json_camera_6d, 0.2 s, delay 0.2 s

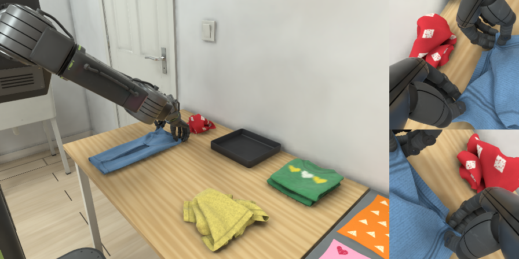R -75 45 1191, -4 94 33, 51 -27 82, 2, tips 14 37 100, 17 51 103, 3 54 103, -11 54 102, -23 55 92. L -161 -14 1250, -3 91 40, -96 8 -27, 0, tips 15 -38 102, 17 -51 106, 4 -48 105, -11 -43 102, -23 -45 92. Base. Camera 1311, -1 -91 -42
{"right": {"position": [-0.075, 0.045, 1.191], "rotation": [-0.856, -0.208, 0.473, 0.515, -0.266, 0.815], "gripper": 0.002, "thumb": [0.014, 0.037, 0.100], "index": [0.017, 0.051, 0.103], "middle": [0.003, 0.054, 0.103], "ring": [-0.011, 0.054, 0.102], "little": [-0.023, 0.055, 0.092]}, "left": {"position": [-0.161, -0.014, 1.250], "rotation": [0.284, 0.396, -0.873, -0.958, 0.084, -0.274], "gripper": 0.000, "thumb": [0.015, -0.038, 0.102], "index": [0.017, -0.051, 0.106], "middle": [0.004, -0.048, 0.105], "ring": [-0.011, -0.043, 0.102], "little": [-0.023, -0.045, 0.092]}, "base": [0.000, 0.000, 0.000]}

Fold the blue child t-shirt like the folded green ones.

{"right": {"position": [-0.077, 0.047, 1.188], "rotation": [-0.856, -0.208, 0.472, 0.514, -0.265, 0.816], "gripper": 0.000, "thumb": [0.015, 0.046, 0.097], "index": [0.018, 0.043, 0.102], "middle": [0.003, 0.048, 0.103], "ring": [-0.011, 0.049, 0.102], "little": [-0.023, 0.050, 0.091]}, "left": {"position": [-0.161, -0.014, 1.250], "rotation": [0.285, 0.396, -0.873, -0.958, 0.084, -0.274], "gripper": 0.000, "thumb": [0.015, -0.053, 0.095], "index": [0.017, -0.037, 0.101], "middle": [0.004, -0.043, 0.103], "ring": [-0.011, -0.043, 0.102], "little": [-0.023, -0.045, 0.092]}, "base": [0.000, 0.000, 0.000]}
